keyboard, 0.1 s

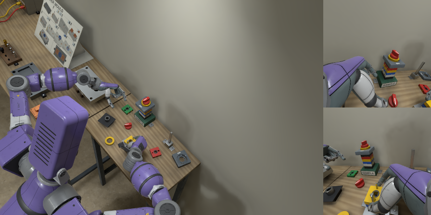R -36 1244 717, -45 74 51, 75 -1 67, 29, tips 15 15 125, 15 73 126, 6 45 63, -10 43 56. L -115 1189 917, 46 71 -54, -76 0 -65, 42, tips 16 -7 125, 15 -86 126, 6 -44 74, -10 -40 66. Base. Camera 1310, 7 80 60, 100 -9 0

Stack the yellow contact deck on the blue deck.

R> x1 thumb 0 -4 0 index -1 4 0
